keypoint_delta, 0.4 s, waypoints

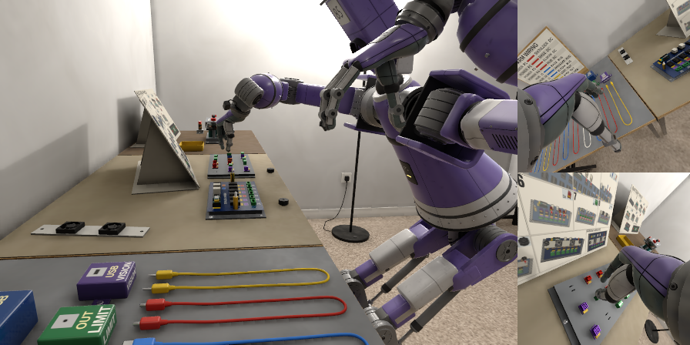R -113 222 1147, -3 100 7, -63 -7 77, 7, tips 15 30 125, 16 62 126, 6 43 74, -10 40 66. L 161 57 520, 0 100 0, 99 0 11, 96, tips 15 12 123, 21 -106 124, 4 -106 125, -13 -107 122. Base. Camera 317, 0 26 96, 100 -1 0

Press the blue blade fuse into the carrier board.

R498502603492499508516498510t500500500i500501500m500500500r500500500 L500501500500499500500499500t500500500m500500500 B500500500
